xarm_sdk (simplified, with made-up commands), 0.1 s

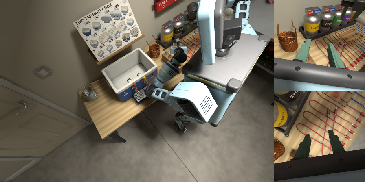R 388 -435 293, 10 -35 -93, -86 -49 10, 43. L 355 -178 315, 57 -74 -37, -80 -60 -4, 41. Base. Camera -24 549 1079, 41 -25 -87, -74 -66 -16
right.set_servo_cartesian([387.9, -434.6, 292.5, 174.2, -20.4, -58.3])
right.set_gripper_position(333)
left.set_servo_cartesian([354.9, -178.1, 314.8, -173.7, -68.3, -59.3])
left.set_gripper_position(314)
base.move(0.0, 0.0, 0.0)

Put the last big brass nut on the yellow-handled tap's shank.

right.set_servo_cartesian([387.7, -433.6, 293.1, 174.0, -20.5, -58.2])
left.set_servo_cartesian([354.3, -177.1, 315.6, -173.4, -68.4, -59.6])
base.move(-8.9, -26.6, -5.1)
